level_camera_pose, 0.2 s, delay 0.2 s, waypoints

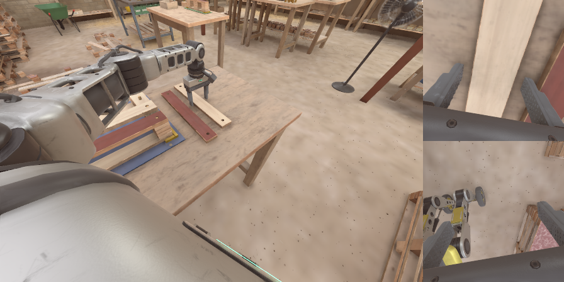R 445 123 -65, 0 100 0, 88 0 -48, 110. L -61 411 579, 0 100 -1, -78 0 -63, 76. Base. Head 29 52. Camera 435, 0 78 62, 100 0 0
R611531234500600500588500452110 L485603395500600499422500437076 B500500500 E500500

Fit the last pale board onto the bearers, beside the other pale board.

L485605395500600500422500437076
